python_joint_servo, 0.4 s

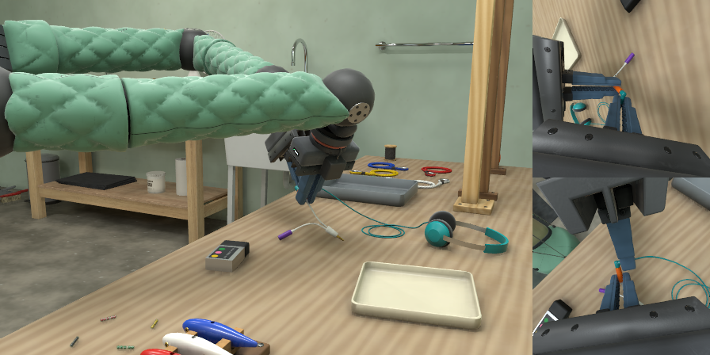R joints 80 -18 -78 41 -77 94 -92, 780 423 71, -45 25 -86, 48 88 0, 8. L joints 103 76 -112 113 82 -47 99, 760 453 83, 49 -26 -83, -71 42 -56, 6. Torso joints 540. Camera 1206 -389 296, -52 83 -20, 85 53 0
right.servo_j([1.396, -0.321, -1.356, 0.707, -1.351, 1.633, -1.611])
right.gripper.move(0.008)
left.servo_j([1.793, 1.335, -1.950, 1.975, 1.427, -0.814, 1.733])
left.gripper.move(0.006)
torso.move(0.540)

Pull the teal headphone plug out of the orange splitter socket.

right.servo_j([1.396, -0.320, -1.356, 0.703, -1.353, 1.630, -1.612])
right.gripper.move(0.000)
left.servo_j([1.805, 1.375, -1.935, 2.000, 1.459, -0.844, 1.696])
left.gripper.move(0.000)
